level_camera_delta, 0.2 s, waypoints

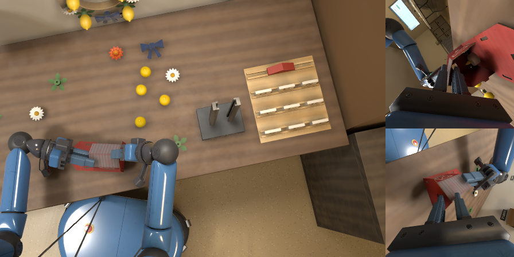R -242 1308 119, -71 70 2, -70 -71 2, 26. L -334 1327 105, 95 21 -22, 2 68 73, 16. Base. Camera 1410, -1 99 15, 100 1 0

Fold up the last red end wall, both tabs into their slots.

R500502500500500499499 L476496506500500500524 B500500500
